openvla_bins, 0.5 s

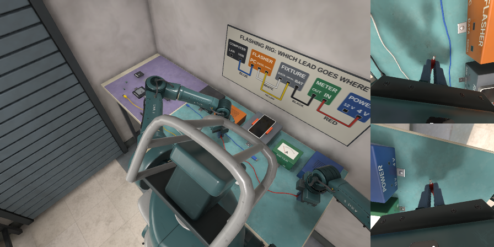R 470 299 808, 5 61 79, -39 74 -55, 9. L 180 59 1012, 7 61 79, 95 -28 13, 9. Base. Camera 904, -6 -61 -79

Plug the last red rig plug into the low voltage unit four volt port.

152 128 122 125 87 73 1 181 155 102 132 169 182 1 128 128 128
